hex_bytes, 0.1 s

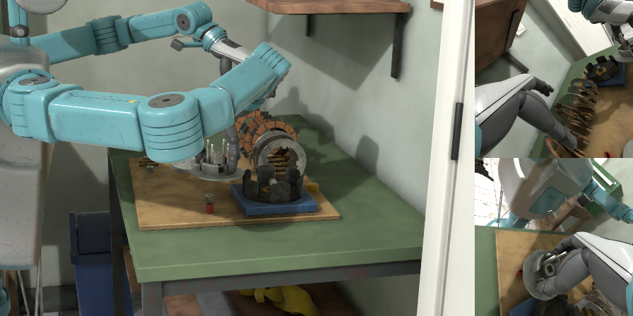R -35 453 1464, -1 100 -1, -78 0 63, 63, tips 15 7 124, 21 85 125, 4 86 125. L 25 384 1734, 23 97 -13, -83 26 49, 96, tips 15 12 123, 21 -106 124, 4 -106 125. Base. Camera 561, 0 29 96, 100 -1 0

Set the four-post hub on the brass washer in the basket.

71F76F7F87F480482E7EB800800800800800800800800800800800800800800800000800800800800800800800800800800800800
